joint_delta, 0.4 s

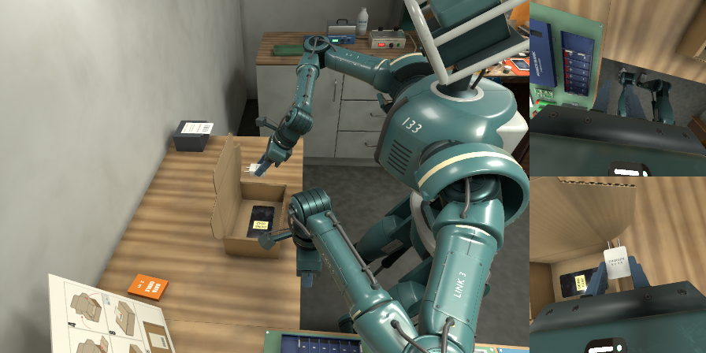R joints 96 40 -110 124 50 -75 96, 468 -139 128, 56 -4 -83, -6 -100 1, 37. L joints 66 67 -65 133 85 -99 64, 326 252 145, -1 1 -100, 1 -100 -1, 25. Torso joints 388. Base. Camera 357 690 798, 9 -76 -65, -100 -9 -4

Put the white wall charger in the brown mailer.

R426344497407456478580491 L500499500499500500501500 T501 B500500500
